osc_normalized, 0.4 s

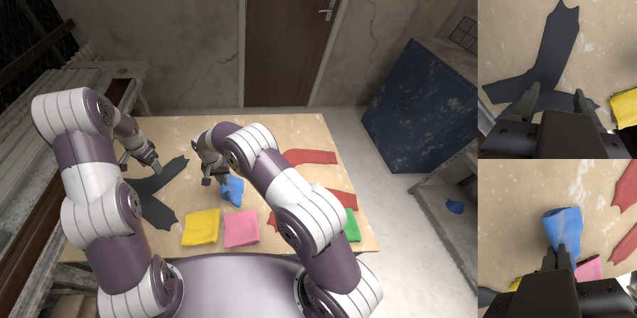R 452 63 906, -1 -21 -98, 0 -98 21, 7. L 481 336 958, 8 -1 -100, -49 -87 -4, 62. Base. Head 0 52. Camera 18 2 1599, 62 0 -79, 0 -100 0

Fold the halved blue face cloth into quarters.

[0.000, 0.028, -0.019, 0.007, 0.001, -0.007, 0.91, 0.000, 0.000, 0.000, 0.000, 0.000, 0.000, -0.32, 0.000, 0.000, 0.000, 0.000, 0.000]
